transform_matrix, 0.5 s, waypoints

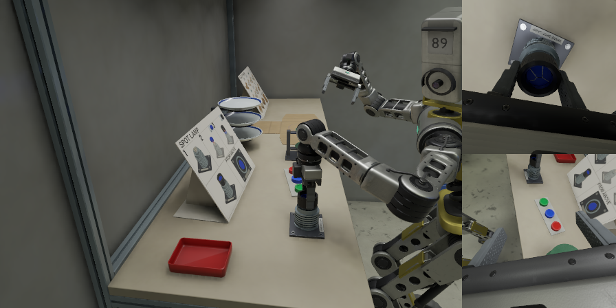R 400 -89 291, 3 84 -54, 92 19 35, 110. L 376 405 97, 0 -1 -100, -44 90 -1, 58. Base. Camera 163 1233 602, 45 -80 -39, -88 -47 -5
right matrix: -0.399 0.916 0.031 0.400 0.508 0.192 0.840 -0.089 0.763 0.351 -0.542 0.291; gripper: 0.110
left matrix: -0.897 -0.443 0.002 0.376 -0.443 0.897 -0.007 0.405 0.001 -0.007 -1.000 0.097; gripper: 0.058
base: 0.000 0.000 0.000

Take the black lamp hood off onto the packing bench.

left matrix: -0.017 -1.000 -0.003 0.376 -1.000 0.017 -0.006 0.405 0.006 0.003 -1.000 0.096; gripper: 0.048
